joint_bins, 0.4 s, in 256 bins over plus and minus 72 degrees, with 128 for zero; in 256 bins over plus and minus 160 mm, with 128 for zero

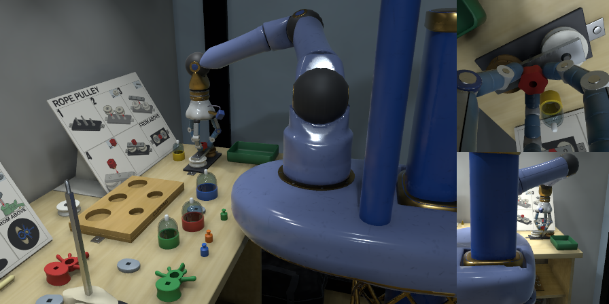R joints -99 -70 -109 97 -71 70 -26, 453 -298 63, 0 0 -100, 82 57 0, 25, tips 0 -20 145, 18 10 146, -18 10 146. Torso joints 588. Base. Camera -30 780 494, 32 -87 -36, -94 -33 -3

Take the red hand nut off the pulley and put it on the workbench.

128 127 129 128 127 129 47 18 128 128 128 128 128 128 128 128 128 127 128 128 128
